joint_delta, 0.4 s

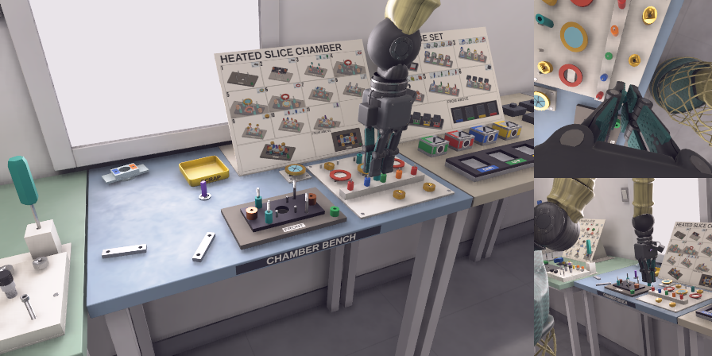R joints 157 27 -19 138 -61 -18 -21, 446 -417 89, 0 -1 -100, -78 63 -1, 7. Torso joints 602. Base. Camera 298 285 440, 44 -76 -48, -87 -49 -2

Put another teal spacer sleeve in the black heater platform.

R473474627462573447535493 B500500500
